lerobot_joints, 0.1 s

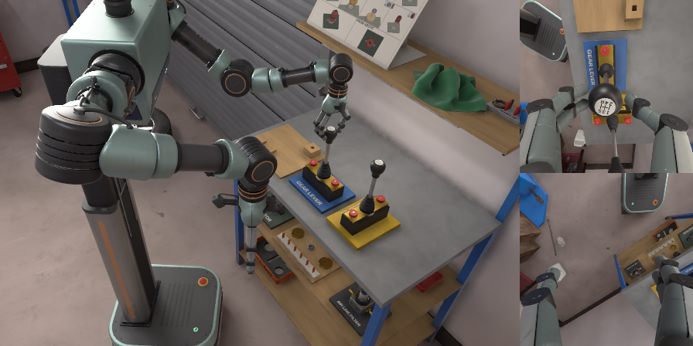R joints -17 112 121 -80 65 122, 394 -408 380, 0 0 -100, 0 100 0, 126, tips 0 -75 146, 12 74 147, -12 74 147. L joints 46 -10 60 -7 -107 -145, 631 146 272, -1 0 -100, 87 49 -1, 50, tips 0 34 145, 12 -33 147, -12 -32 146. Torso joints 941. Base. Camera 419 -1028 1152, -1 74 -68, 100 3 2
{"right_j1.pos": -16.5, "right_j2.pos": 111.8, "right_j3.pos": 121.4, "right_j4.pos": -80.1, "right_j5.pos": 64.5, "right_j6.pos": 122.4, "right_grip.pos": 100, "right_thumb_x.pos": 0.0, "right_thumb_y.pos": -74.9, "right_thumb_z.pos": 145.6, "right_index_x.pos": 11.5, "right_index_y.pos": 73.7, "right_index_z.pos": 146.7, "right_middle_x.pos": -11.5, "right_middle_y.pos": 73.7, "right_middle_z.pos": 146.7, "left_j1.pos": 46.5, "left_j2.pos": -10.2, "left_j3.pos": 60.0, "left_j4.pos": -7.0, "left_j5.pos": -107.0, "left_j6.pos": -145.2, "left_grip.pos": 39, "left_thumb_x.pos": 0.0, "left_thumb_y.pos": 34.3, "left_thumb_z.pos": 145.3, "left_index_x.pos": 11.5, "left_index_y.pos": -32.7, "left_index_z.pos": 146.6, "left_middle_x.pos": -11.5, "left_middle_y.pos": -31.9, "left_middle_z.pos": 146.4, "t1.pos": 941.3, "forward.pos": 0.0, "left.pos": 0.0, "turn_left.pos": 0.0}

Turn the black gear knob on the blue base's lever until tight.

{"right_j1.pos": -16.5, "right_j2.pos": 111.8, "right_j3.pos": 121.4, "right_j4.pos": -80.1, "right_j5.pos": 64.6, "right_j6.pos": 122.4, "right_grip.pos": 100, "right_thumb_x.pos": 0.0, "right_thumb_y.pos": -74.9, "right_thumb_z.pos": 145.6, "right_index_x.pos": 11.5, "right_index_y.pos": 73.6, "right_index_z.pos": 146.8, "right_middle_x.pos": -11.5, "right_middle_y.pos": 73.6, "right_middle_z.pos": 146.8, "left_j1.pos": 46.3, "left_j2.pos": -10.1, "left_j3.pos": 60.4, "left_j4.pos": -6.9, "left_j5.pos": -107.0, "left_j6.pos": -120.3, "left_grip.pos": 41, "left_thumb_x.pos": 0.0, "left_thumb_y.pos": 35.2, "left_thumb_z.pos": 145.3, "left_index_x.pos": 11.5, "left_index_y.pos": -33.8, "left_index_z.pos": 146.6, "left_middle_x.pos": -11.5, "left_middle_y.pos": -34.4, "left_middle_z.pos": 146.4, "t1.pos": 941.3, "forward.pos": -0.1, "left.pos": 0.0, "turn_left.pos": 0.0}
